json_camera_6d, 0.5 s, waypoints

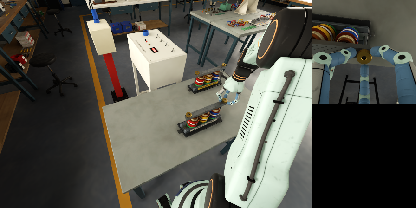R 393 -26 732, -1 65 76, 100 -1 2, 34, tips 0 -25 146, 22 9 146, -21 14 147. Base. Camera 709, 0 -65 -76
{"arm": {"position": [0.393, -0.026, 0.732], "rotation": [-0.016, -0.758, 0.652, 1.000, -0.008, 0.015], "gripper": 0.034, "thumb": [0.000, -0.025, 0.146], "index": [0.022, 0.009, 0.146], "middle": [-0.021, 0.014, 0.147]}, "base": [0.000, 0.000, 0.000]}

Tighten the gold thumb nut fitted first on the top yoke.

{"arm": {"position": [0.393, -0.026, 0.732], "rotation": [-0.885, -0.359, 0.297, 0.466, -0.668, 0.580], "gripper": 0.042, "thumb": [0.000, -0.029, 0.147], "index": [0.025, 0.015, 0.147], "middle": [-0.025, 0.015, 0.147]}, "base": [0.000, 0.000, 0.000]}
